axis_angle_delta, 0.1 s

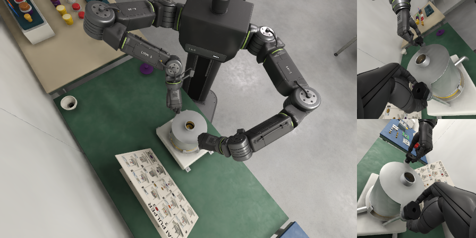R 409 -49 1027, 0 0 -100, 91 41 0, 20, tips 9 15 104, 13 58 105, 5 37 54, -8 33 49, -18 33 44. L 525 112 1028, 0 0 -100, 20 98 0, 19, tips 12 -17 104, 12 -61 105, 5 -37 53, -8 -34 48, -18 -33 44. Base. Camera 775 12 1844, -36 -4 -93, -30 95 7

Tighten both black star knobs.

right position: -0.1 0.3 0.2; rotation: -0.53 -0.83 0.18 0.2; gripper: 0.5; thumb: 0.8 1.8 -0.4; index: 0.2 -1.4 -0.4; middle: 0.0 0.1 -0.1; ring: 0.0 0.0 0.0; little: 0.0 0.1 -0.1
left position: -0.1 0.1 0.1; rotation: -0.58 0.34 0.74 0.2; gripper: 0.4; thumb: 0.2 -1.7 -0.3; index: 0.3 1.9 -0.5; middle: 0.0 0.0 0.0; ring: 0.0 0.0 0.0; little: 0.0 0.0 0.0
base: 0.0 0.0 0.0
